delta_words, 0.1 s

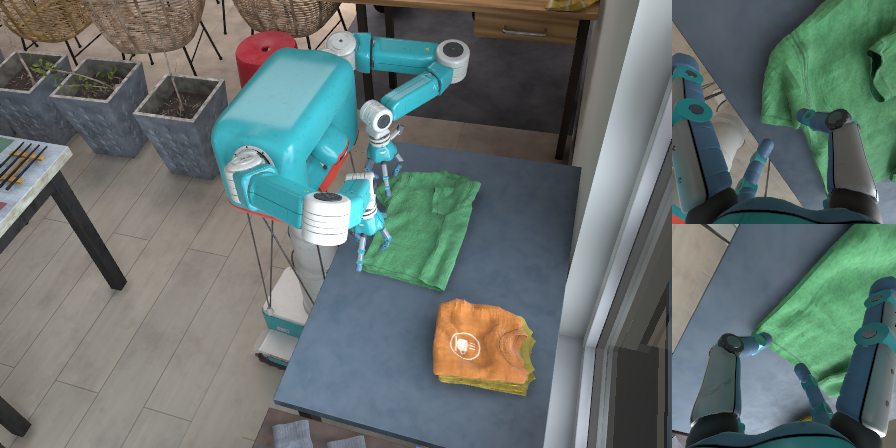R -53 1295 1087, 6 100 -2, 92 -7 -39, 40, tips 0 -27 123, 96 0 108, 0 27 123, -96 0 109. L -5 1287 1343, 6 100 -2, 100 -6 5, 40, tips 0 27 123, 96 0 109, 0 -27 123, -96 0 109. Base. Camera 1369, -9 74 67, 99 12 0

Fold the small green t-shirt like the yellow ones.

R left 13 down 8 away 4 tipaway 1 tipleft 2t500500500i500500500m500500500r500500500 L left 15 down 7 ccw 5 tipleft 3t500500500i500500500m500500500r500500500 B500500500
